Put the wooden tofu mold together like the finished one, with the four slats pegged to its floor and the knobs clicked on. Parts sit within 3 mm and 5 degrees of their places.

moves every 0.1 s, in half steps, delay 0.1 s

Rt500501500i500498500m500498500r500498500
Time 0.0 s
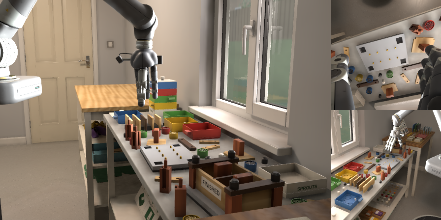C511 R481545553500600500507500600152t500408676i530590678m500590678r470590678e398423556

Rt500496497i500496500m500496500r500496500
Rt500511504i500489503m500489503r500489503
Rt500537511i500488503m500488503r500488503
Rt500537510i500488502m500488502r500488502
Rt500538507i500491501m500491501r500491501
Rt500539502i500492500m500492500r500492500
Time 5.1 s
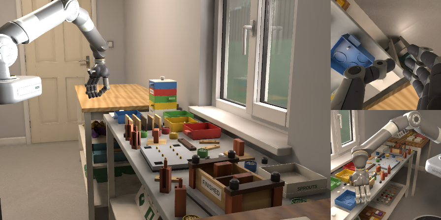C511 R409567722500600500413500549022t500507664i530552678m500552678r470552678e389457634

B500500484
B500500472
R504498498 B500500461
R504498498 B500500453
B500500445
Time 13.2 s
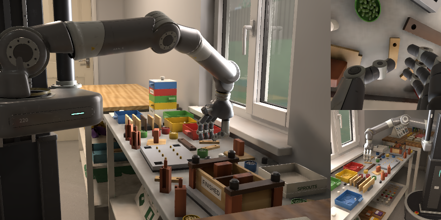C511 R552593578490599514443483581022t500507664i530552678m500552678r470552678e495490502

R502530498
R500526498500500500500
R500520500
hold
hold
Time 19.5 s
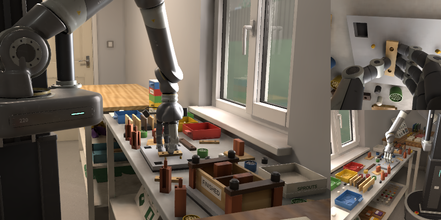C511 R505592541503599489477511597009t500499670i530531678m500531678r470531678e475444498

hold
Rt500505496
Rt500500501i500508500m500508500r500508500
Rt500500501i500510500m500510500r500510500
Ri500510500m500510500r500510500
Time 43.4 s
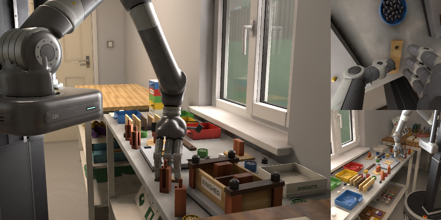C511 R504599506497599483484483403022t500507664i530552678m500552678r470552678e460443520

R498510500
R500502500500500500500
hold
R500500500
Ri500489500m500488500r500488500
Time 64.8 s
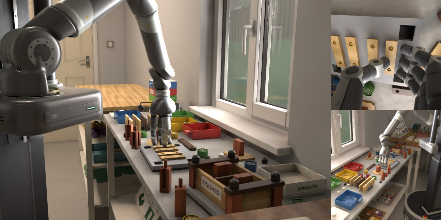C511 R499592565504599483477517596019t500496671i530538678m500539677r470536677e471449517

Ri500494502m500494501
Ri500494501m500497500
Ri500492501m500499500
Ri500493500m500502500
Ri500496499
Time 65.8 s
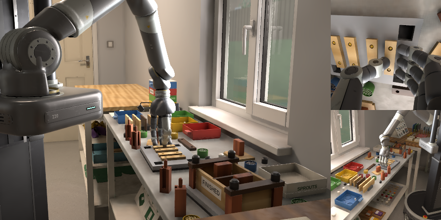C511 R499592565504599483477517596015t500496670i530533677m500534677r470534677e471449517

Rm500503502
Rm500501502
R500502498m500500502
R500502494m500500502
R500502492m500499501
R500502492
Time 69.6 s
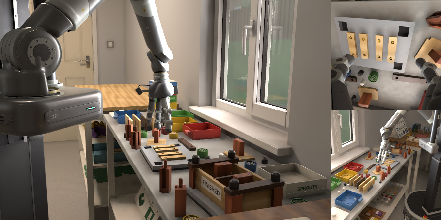C511 R497574566505599484475516595132t500420676i530624657m500576678r470625657e465438510

R448496556514446508500t500507500m500488500
R434504558514446508500t500507500m500487500
R424506552514450510500t500508500m500488500
R426506544512454510500t500508499m500488500
R438504532508462508500t500509499m500488500
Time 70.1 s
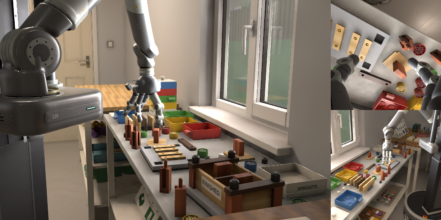C511 R481572580502600497434503575103t500431676i530624657m500557678r470625657e464437510

R454502522506474506500t500509500m500488500
R472502512504484506500t500509500m500488500
R488500504t500510500m500488500
Rt500510500m500488500
Rt500510500m500495500
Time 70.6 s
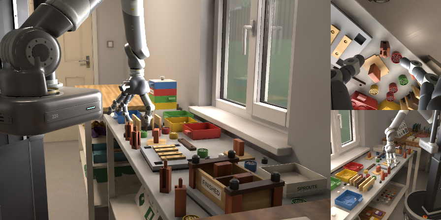C511 R470572586497600502419496558073t500443676i530624657m500539678r470625657e465438510

R500500500t500512500m500496500
Rt500512500m500498500
Rt500512500
Rt500508500
Rt500510498i500498502m500482495r500498502
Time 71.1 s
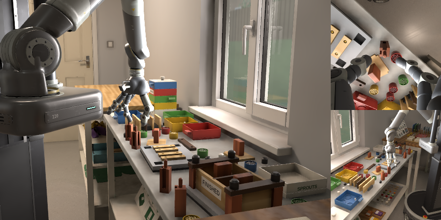C511 R470572586496600502419496558049t500459676i530624657m500532678r470625657e466438510

Rt500505500i500500499m500499500r500499500
Rt500510498i500499501m500489497r500499501
Rt500501501i500501498m500509503r500502498
Ri500504496m500507502
Ri500504497
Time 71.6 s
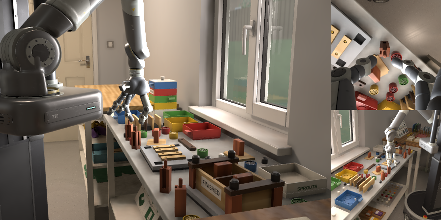C511 R470572586496600502419496559030t500469675i530622660m500522676r470622660e466438510

Ri500503497
hold
R500506498i500501499
R500524498500498500500
R500540498
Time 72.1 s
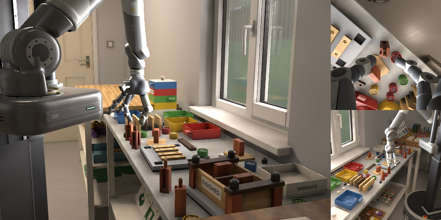C511 R470573586496600502419496559040t500467676i530624657m500531678r470623659e466438511

R502550500
R500550498
R500538500
R498524500
hold
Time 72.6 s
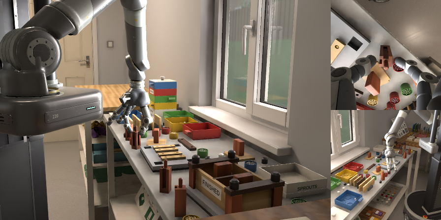C511 R470585586496600502419496558040t500467676i530625657m500531678r470623659e468445515

R500502498
hold
hold
Rt500505500m500495500r500502498
hold
Rt500505500m500495500
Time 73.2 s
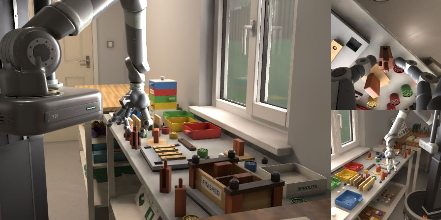C511 R470586586496600502419496558038t500468676i530625657m500530678r470623659e469446516

Rt500505500m500495500
Rt500505500m500495500
Rt500505500m500495500
Rt500505500m500495500
Rt500508497i500498502m500487495r500501499
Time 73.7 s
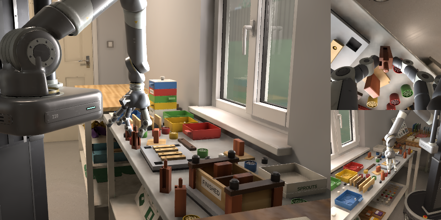C511 R470586586496600502419496558024t500475676i530625657m500523679r470622660e469446516

R500500500t500518493i500493506m500472487r500498501
Rt500527487i500493506m500459477r500495504
Ri500492506r500493505
Rt500527487i500492506m500459478r500494504
Rt500526488i500492506r500496502
Ri500492505
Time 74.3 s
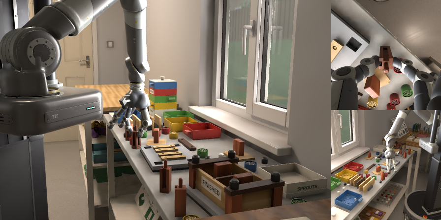C511 R470586586496600502419496558020t500478675i530615665m500521677r470609670e469446516

Ri500492505r500503498
R500492500i500492505r500504497
R502474498i500492505
R506458494500492500500
R512450482500476500500
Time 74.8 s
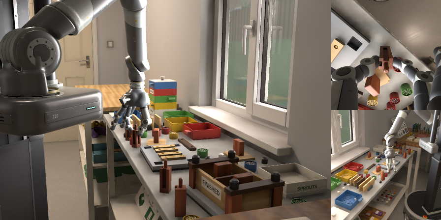C511 R470584586496600502419496558020t500478675i530603673m500521677r470603673e468444515

R522450472500456500500
R532460460500436500500
R536472452500422502500
R538480452500416502500
R534492458498426502500
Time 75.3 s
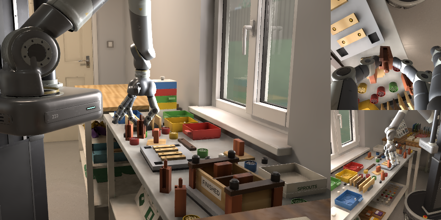C511 R477572577496600501401496514020t500478675i530600675m500521677r470602674e473438502

R526518470498454500500
R516538482500478500500
R508540490
R502528498
R498514500
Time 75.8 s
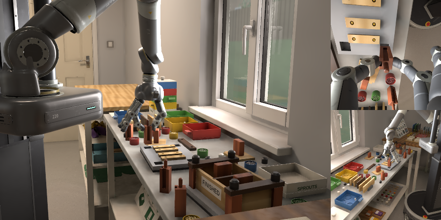C511 R483577570495600499403495475020t500478675i530600675m500521677r470602674e480442498

hold
hold
hold
R500500500
R500502498500502500500
R500506498
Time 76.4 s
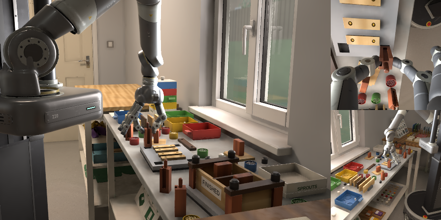C511 R483579570495600499403495475020t500478675i530600675m500521677r470602674e480443499

R500508498
R500508500
R500510500
R500510500
R500510500e498502508
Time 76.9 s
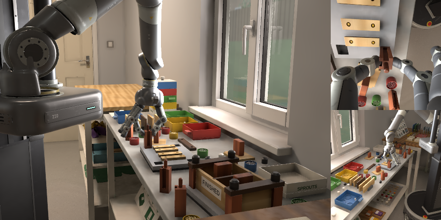C511 R483582569495600499403495476020t500478675i530600675m500521677r470602674e481444499

R500510500
R500508500
R500506498
hold
hold
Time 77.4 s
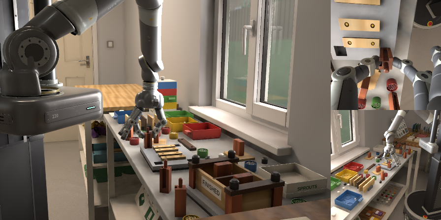C511 R483584569495600499403495476019t500478675i530600675m500521677r470602674e481445501

Rt500522490i500499500m500464482r500506497
R500498500t500510497m500484495r500502499
Rt500499500i500501500m500500501r500499500
Rt500498500i500501500m500501500
Rt500497499m500502499r500498501
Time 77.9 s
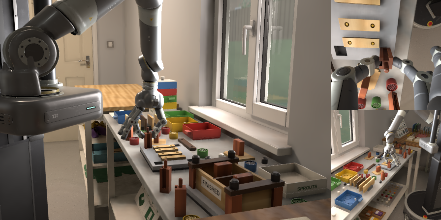C511 R483584570495600499403495476023t500476676i530600675m500522679r470603673e481445501

Rt500497499m500503499r500497502
Rt500492500i500510494m500508500r500507496
Ri500514491r500515490
Ri500514491r500512492
Rt500495501i500513491m500504500r500513490
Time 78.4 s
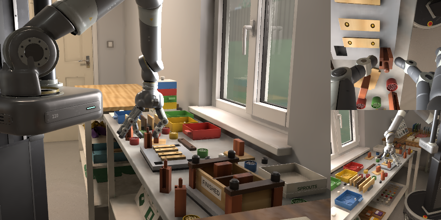C511 R483584569495600499403495476038t500469675i530610669m500530678r470612668e481445501

Ri500511491r500510492
Rr500508493
Ri500505496r500505495
hold
Ri500505496
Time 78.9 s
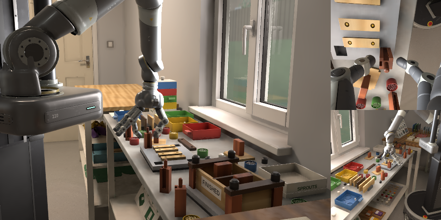C511 R483584570495600499403495476044t500465676i530621660m500533678r470623658e481445501

hold
hold
R498478500t500501500m500499500
R500454496t500505499i500501499m500493499r500498502
R512432480500506500500t500502500i500502498m500498500r500501500
R526426460500512500500t500506499i500501499m500492498r500498502
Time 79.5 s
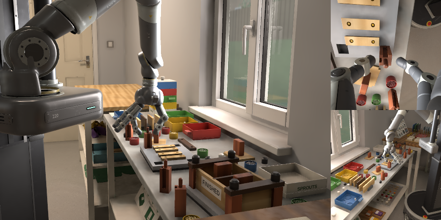C511 R483579569495600499403495476042t500466676i530623659m500531678r470624657e479442499

R544446434500526500500t500499500i500503497m500502500r500501499
R558474414500542500500
R566488404500546498500r500501499
R567492402500544498500i500504496
R567490400498542498500
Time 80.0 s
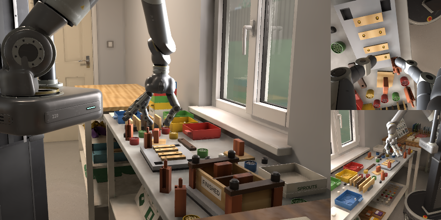C511 R496567551496600501400496504040t500468675i530622659m500531678r470625657e475430482

R569490398498542498500
R567490398498542498500
R567492398498542498500
R565490398498540498500
R565492398498540498500
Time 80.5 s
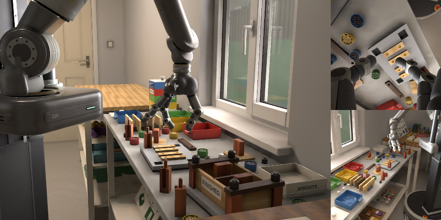C511 R514564523498600501410498543041t500467676i530622659m500531678r470625657e473425467

R563492402498540498500
R556492410498536498500
R542492432498528498500e496498484
R528494454498518500500e496500492
R514498478498508500500e498500498
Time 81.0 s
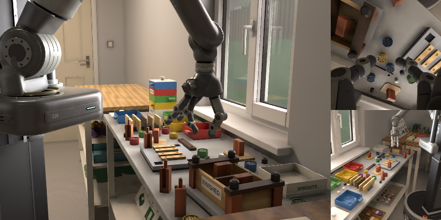C511 R530562498500600501430500572041t500467676i530622659m500531678r470625657e472424458

hold
R500500500
hold
hold
B500500494
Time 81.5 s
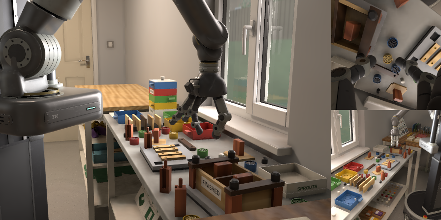C511 R532562495500600500433500574041t500467676i530622659m500531678r470625657e471425457

B500500483
B500500471
R500500496 B500500460
B500500450
B500500441
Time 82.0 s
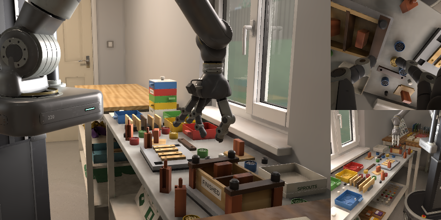C511 R534562485500600499439500579041t500467676i530622659m500531678r470625657e471425452

R500500498 B500500434
B500500429
B500500425
B500500424
B500500424
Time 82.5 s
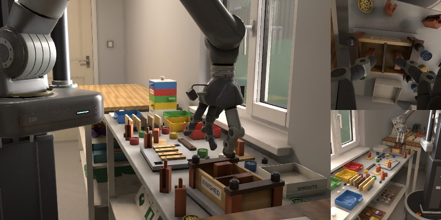C511 R535562455500600500458500591041t500467676i530622659m500531678r470625657e465425435

B500500425
B500500429
B500500435
B500500443
B500500451
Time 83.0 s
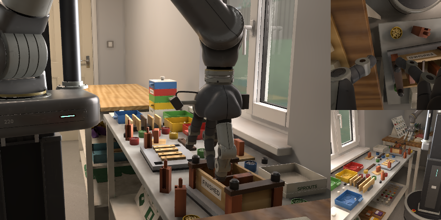C511 R525562415500600500487500599041t500467676i530622659m500531678r470625657e454425419

B500500460
B500500471
R500498502 B500500484
R502498504 B499500494
B492500500
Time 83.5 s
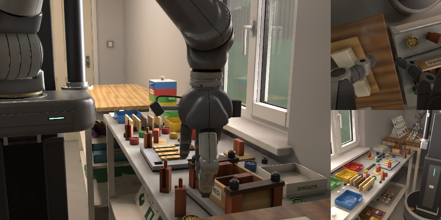C511 R517562399500600500501500600041t500467676i530622659m500531678r470625657e447424413

B481500501
B469500501
B459500501
B450500500
B443500500
